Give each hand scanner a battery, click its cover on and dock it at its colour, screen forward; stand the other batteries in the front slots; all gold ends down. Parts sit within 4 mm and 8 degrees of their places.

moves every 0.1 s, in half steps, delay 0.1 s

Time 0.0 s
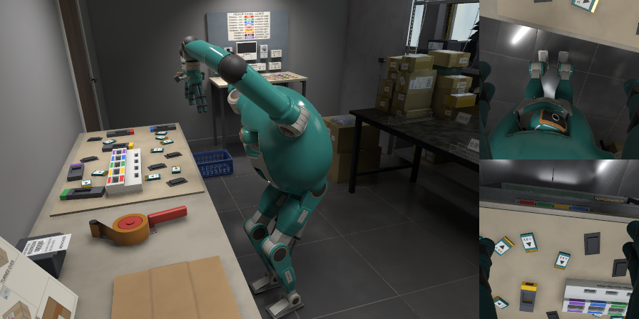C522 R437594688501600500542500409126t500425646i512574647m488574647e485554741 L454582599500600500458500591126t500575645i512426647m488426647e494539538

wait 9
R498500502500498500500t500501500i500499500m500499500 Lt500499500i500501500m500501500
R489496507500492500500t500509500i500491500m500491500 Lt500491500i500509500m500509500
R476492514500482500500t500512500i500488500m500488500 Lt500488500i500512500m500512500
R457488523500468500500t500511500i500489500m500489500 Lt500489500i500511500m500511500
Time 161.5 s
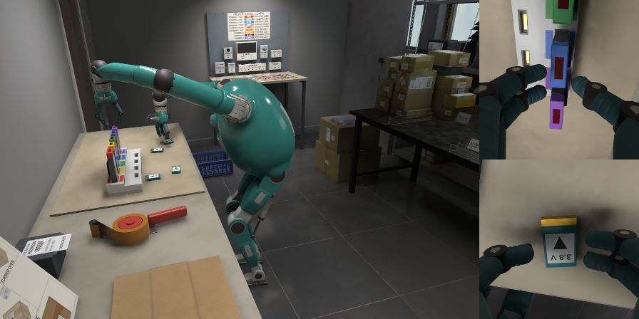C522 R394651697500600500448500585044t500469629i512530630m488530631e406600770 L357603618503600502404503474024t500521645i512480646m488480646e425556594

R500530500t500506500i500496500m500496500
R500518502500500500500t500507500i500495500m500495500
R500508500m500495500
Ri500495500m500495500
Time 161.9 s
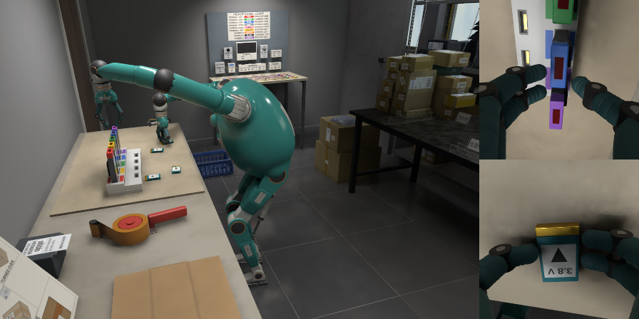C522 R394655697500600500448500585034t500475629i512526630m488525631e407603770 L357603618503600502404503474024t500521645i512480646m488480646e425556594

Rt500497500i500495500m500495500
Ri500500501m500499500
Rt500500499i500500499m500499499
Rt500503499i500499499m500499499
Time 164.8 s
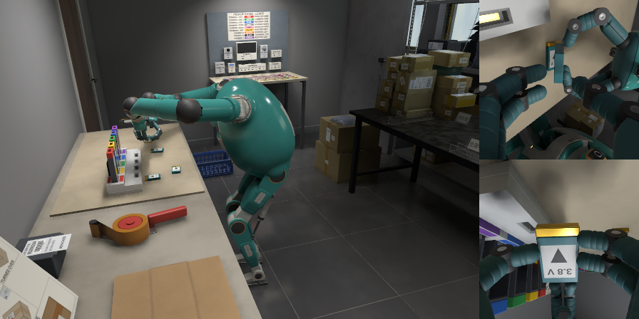C522 R384636652505571430600501507032t500474629i512523630m488523630e406614760 L386621636494571570495430571024t500521645i512480646m488480646e452577555

hold
L497510506
L496518514500498500500
L496526522
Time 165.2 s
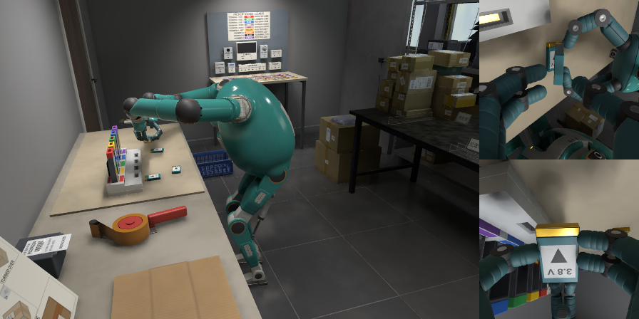C522 R384636652504571430600501508032t500474629i512523630m488523630e406614760 L385623638494571570494430571024t500521645i512480646m488480646e451578555

L497530528t500496500i500503500m500503500
L497528526t500495500i500504500m500504500e485500510
L498520520t500495500e487498509
L499508510t500495500i500504500m500504500
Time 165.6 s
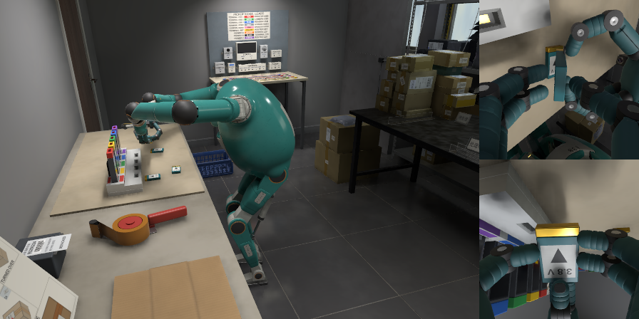C522 R384637652505571430600501508032t500474629i512523630m488523630e405614760 L385628643494571570494430571017t500517645i512483646m488483646e448578557

Lt500495500i500504500m500504500
Lt500495500i500504500m500504500
Lt500495500i500504500m500504500
Lt500501500i500504500m500504500
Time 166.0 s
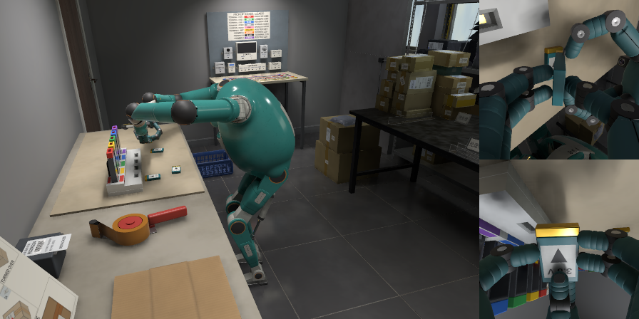C522 R384636652504571430600501508032t500474629i512523630m488523630e405614760 L385628643494571570494430571009t500512646i512487647m488487647e448578557

Lt500499499i500500501m500501500
Lt500492496i500504498m500504498
Lt500485494i500508497m500507497
Lt500483492i500511495m500511495
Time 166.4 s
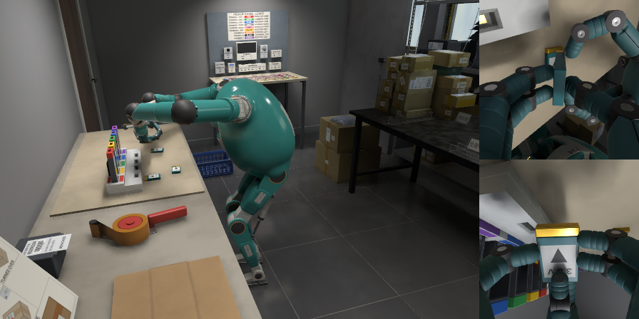C522 R384636652505571430600501508032t500474630i512523630m488523630e405614760 L385628643494571570494430571007t500512645i512488646m488488646e448579557

hold
Lt500485493i500512495m500512495
Rt500505498i500496499m500496499
Rt500502499i500499500m500499500
R500498502t500499500i500501500m500501500
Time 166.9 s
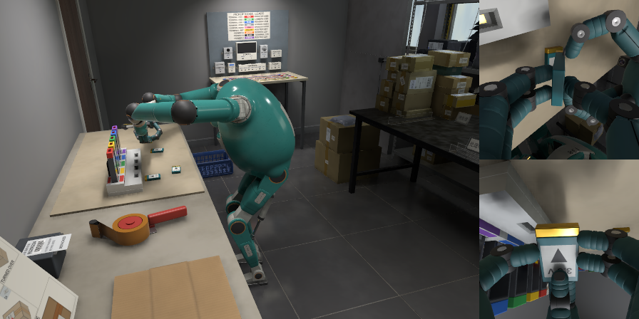C522 R384636652505571430600501508032t500474629i512523630m488523631e405614760 L385629643494571570494430571006t500511645i512488646m488488646e448579557

R499494506t500498500i500502500m500502500
R499490512t500496500i500504500m500504500 L500500500498498500500
R497478524t500495500i500506500m500506500 L498496498495492493500
R498466538 L496492498492484483500
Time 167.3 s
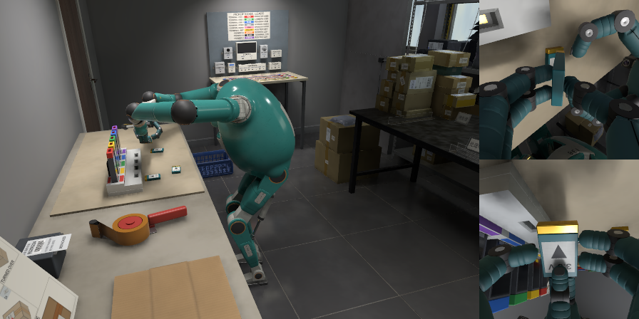C522 R384633656504571430600501508041t500470629i512528630m488528631e406613763 L385628643494573568488432572006t500511645i512488646m488488646e447578558

R504454559506502499500t500498500 L492482495485468470500
R512452578512502497500 L487476493476450459500
R519456599519504496500 L483472490471436453500
R528464614525508497500e526440573 L481474488467428452500
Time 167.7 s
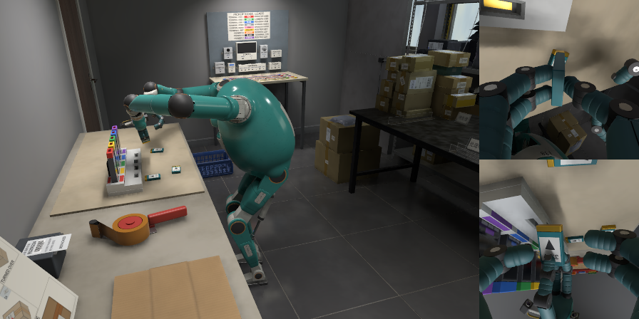C522 R386624671504576436600499506044t500468629i512530630m488530631e408605774 L382624641495584554449451571006t500511645i512488646m488488646e443571562

R535476621531508495500 L481482488465422456500
R539486623533508496500 L481494486464418460500e468450553
R539494625533510496500 L479510486463414466500
R539498625533510496500 L481520488465414474500
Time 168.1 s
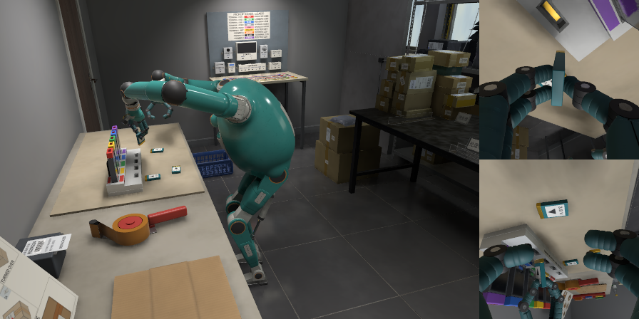C522 R394620698502589454600497498044t500468629i512530630m488530631e417593790 L378623637497596527406488533006t500511645i512488646m488488646e437561573

R539502625533510496500 L485526490466418480500
R539502625534510498500 L487524493467426486500
R538504627534510498500 L489520495475444493500
R536508627532510500500 L492512495484462498500
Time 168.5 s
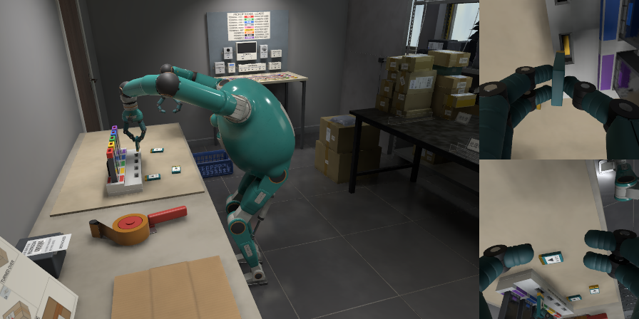C522 R404621729501598480599496488044t500469629i512530630m488530631e432585804 L375629635500600502402500479006t500511645i512488646m488488646e430557584

R535512619530510499500 L498504498492480499500
R535516606530510499500 L500502500
R526514579522508500500
R514510552514506500500
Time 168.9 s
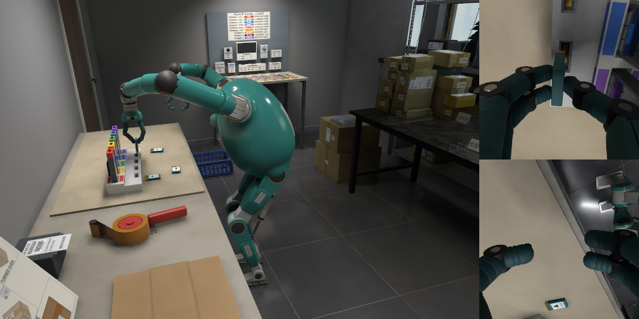C522 R411624750500600497598500481044t500468629i512530630m488530631e448578813 L375629634500600500404500473006t500511645i512488646m488488646e429557586

R507506527508502501500
R501502508504500500500
R500500500
hold
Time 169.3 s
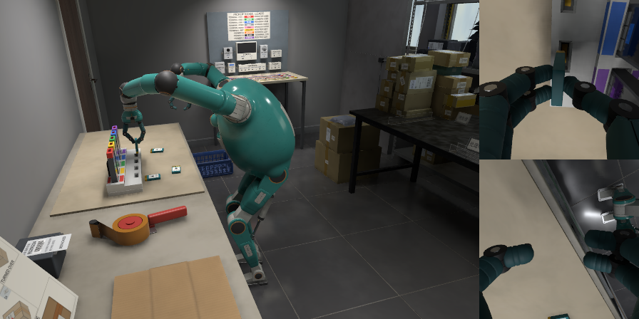C522 R411624752500600500598500481044t500468629i512530630m488530631e451577814 L375629634500600500404500474006t500511645i512488646m488488646e429557586

hold
L496500498498500498500
L493500493498500496500
L491502493498500496500
L491504493496500496500t500486494i500513494
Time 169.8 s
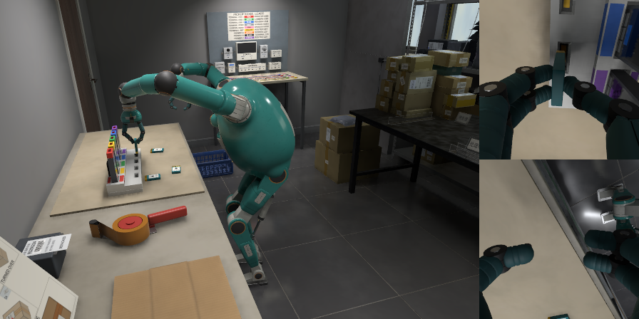C522 R411624752500600500598500481044t500468629i512530630m488530631e451577814 L374629634502600499404502474006t500511645i512488646m488488646e428557587

L494518495
L500534498e494508503
L502538498e496506502
L502532498e492510503
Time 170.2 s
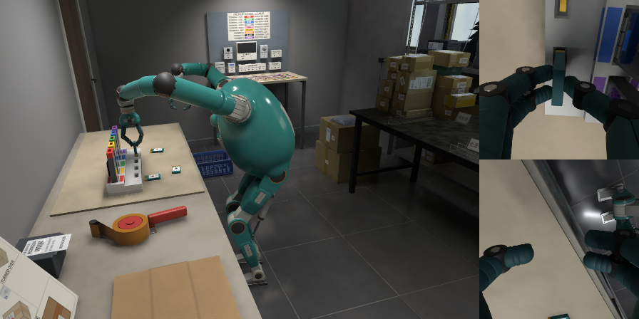C522 R411624752500600500598500481044t500468629i512530630m488530631e451577814 L373635633504600498404503473006t500511645i512488646m488488646e427559588

L500518500
L500506500
hold
hold
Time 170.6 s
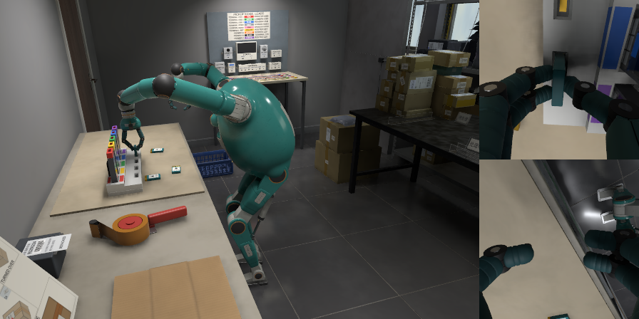C522 R411624752500600500598500481044t500468629i512530630m488530631e451577814 L373637633504600498404503474006t500511645i512488646m488488646e426560588

R496498485500492500500 Lt500489495i500510496m500509496
R490494467500482500500 L500500502500500498500t500496499i500504499m500504499
R483488438500466500500 L500496502t500501500i500499500m500499500
R475484413500450500500e396530442 L498488500t500502500i500498500m500498500
